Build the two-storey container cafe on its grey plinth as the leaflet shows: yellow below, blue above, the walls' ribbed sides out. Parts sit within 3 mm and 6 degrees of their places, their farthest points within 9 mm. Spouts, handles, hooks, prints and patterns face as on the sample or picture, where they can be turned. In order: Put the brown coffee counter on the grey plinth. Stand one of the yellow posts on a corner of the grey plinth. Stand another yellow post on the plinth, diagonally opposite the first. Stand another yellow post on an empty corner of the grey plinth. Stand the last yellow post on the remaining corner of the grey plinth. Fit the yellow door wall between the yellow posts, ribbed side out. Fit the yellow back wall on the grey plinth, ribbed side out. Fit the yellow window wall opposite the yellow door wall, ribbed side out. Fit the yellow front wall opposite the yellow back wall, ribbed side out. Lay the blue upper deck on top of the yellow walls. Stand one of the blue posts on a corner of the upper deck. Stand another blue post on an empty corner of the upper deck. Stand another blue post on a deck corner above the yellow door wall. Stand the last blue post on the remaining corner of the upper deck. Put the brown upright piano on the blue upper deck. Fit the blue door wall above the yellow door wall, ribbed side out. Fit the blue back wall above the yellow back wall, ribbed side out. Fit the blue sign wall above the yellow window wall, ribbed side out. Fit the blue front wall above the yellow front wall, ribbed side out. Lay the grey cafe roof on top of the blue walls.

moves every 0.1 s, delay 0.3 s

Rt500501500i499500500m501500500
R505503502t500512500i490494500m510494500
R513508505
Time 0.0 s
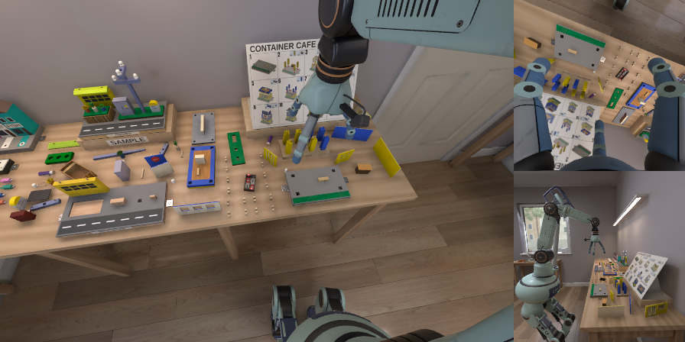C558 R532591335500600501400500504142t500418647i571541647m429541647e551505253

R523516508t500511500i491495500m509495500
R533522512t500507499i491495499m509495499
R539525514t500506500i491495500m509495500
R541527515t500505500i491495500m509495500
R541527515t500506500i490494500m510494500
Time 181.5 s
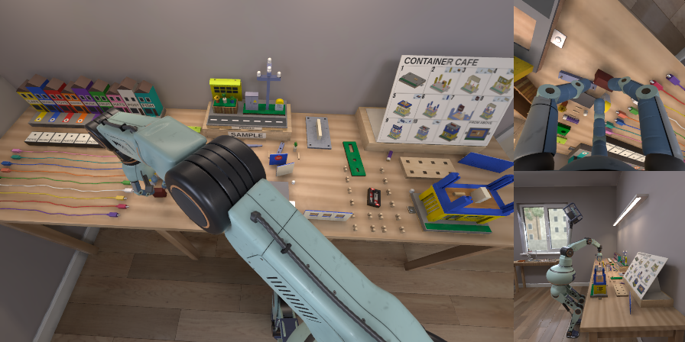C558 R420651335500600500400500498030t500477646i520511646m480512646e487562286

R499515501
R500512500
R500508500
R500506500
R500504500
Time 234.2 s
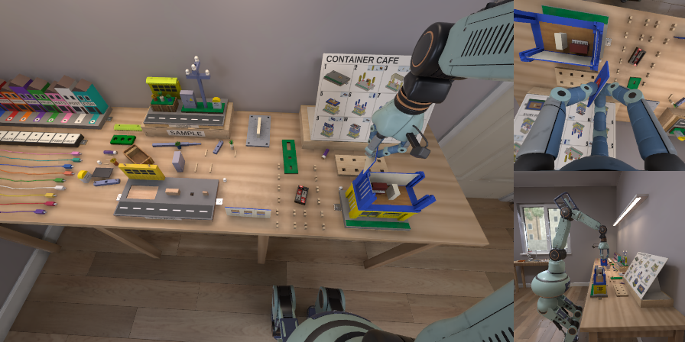C558 R580606332502600502407501537001t500489646i506504646m494505646e557506255

R551497484500486499500
R548499486500487499500
R537504489499490499500
R521509494499494499500
R509507498
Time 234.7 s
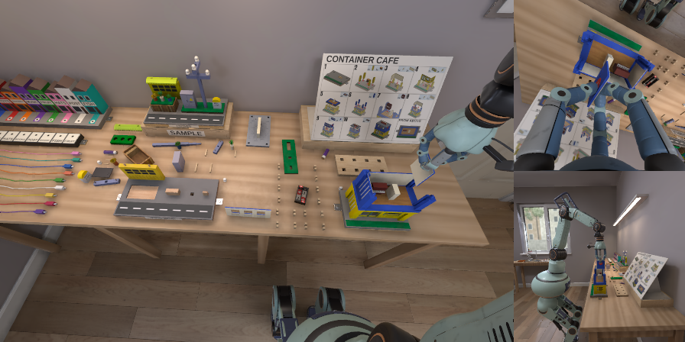C558 R610605322502600503401502511001t500489646i506504646m494505646e561507256

R502503500
hold
R499500500500500499500
hold
R500500500501500500500
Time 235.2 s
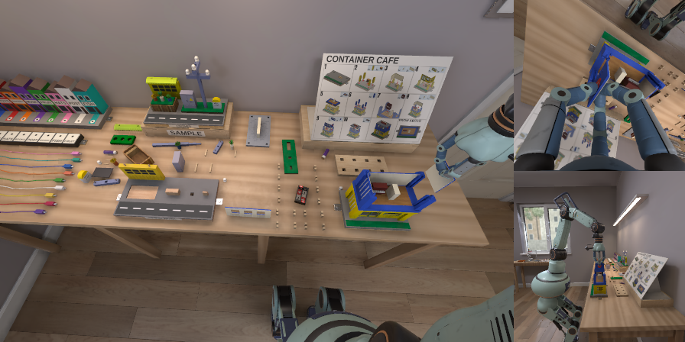C558 R614607321503600502400503507001t500489646i506504646m494505646e564508258

R500502498503500500500
R500504497506500499500
R500504496507500498500
R501504496507500498500
R500504498
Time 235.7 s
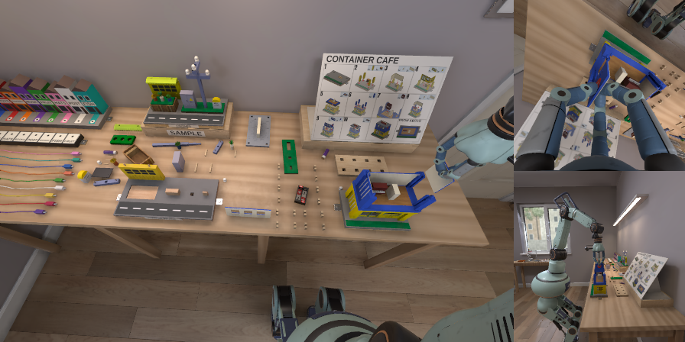C558 R613608321504600507400503507001t500489646i506504646m494505646e562507256

R500504499
R500504500
R500504500
R500504500
R500505500
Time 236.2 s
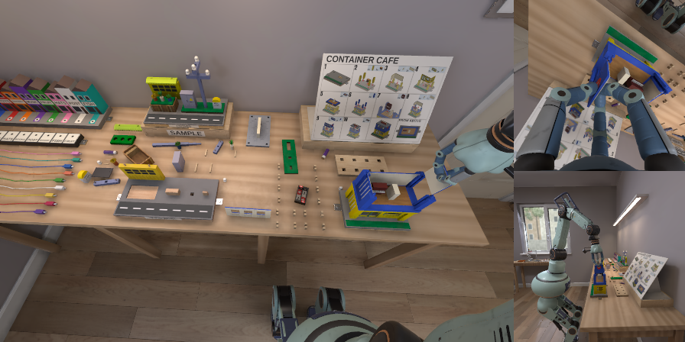C558 R614610320506599513400505507001t500489646i506504646m494505646e561506254

R500504499
R500503499
R500503500
R500503501
R500503501499500500500
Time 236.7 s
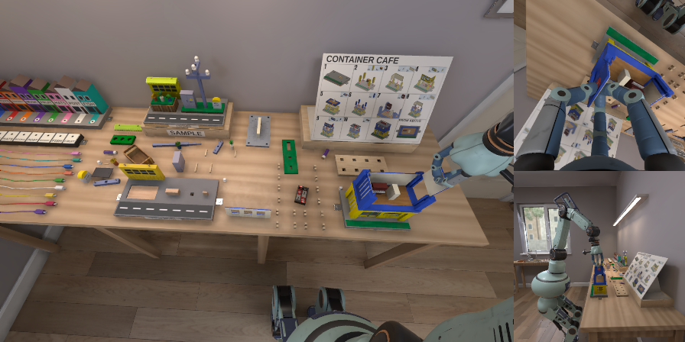C558 R614613320505599513400505507001t500489646i506504646m494505646e562506254

R500503501
R500502501
hold
hold
R500510502496500500500
